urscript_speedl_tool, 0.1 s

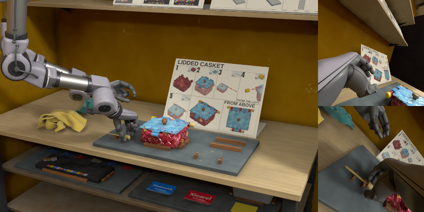R -128 646 1563, 18 98 6, 44 -14 89, 28, tips 15 25 125, 22 69 125, 5 68 125, -11 40 66, -27 38 59. L -124 538 1731, 80 39 -45, -59 43 -68, 28, tips 15 -25 124, 22 -68 125, 5 -68 125, -11 -40 66, -27 -38 59. Base. Camera 1484, 0 32 95, 100 1 0

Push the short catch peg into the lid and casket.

speedl(in_tool([0.000, 0.000, 0.000, 0.00, 0.00, 0.00]), a=5) # right
rq_move(190) # right
set_thumb([0.000, 0.036, 0.000]) # right
set_index([0.000, 0.000, 0.000]) # right
set_middle([0.000, -0.015, 0.000]) # right
set_ring([0.000, 0.000, 0.000]) # right
set_little([0.000, 0.000, 0.000]) # right
speedl(in_tool([0.000, 0.000, 0.000, 0.00, 0.00, 0.00]), a=5) # left
rq_move(182) # left
set_thumb([0.000, 0.000, 0.000]) # left
set_index([0.000, 0.000, 0.000]) # left
set_middle([0.000, 0.000, 0.000]) # left
set_ring([0.000, 0.000, 0.000]) # left
set_little([0.000, 0.000, 0.000]) # left
set_base([0.000, 0.000, 0.00])
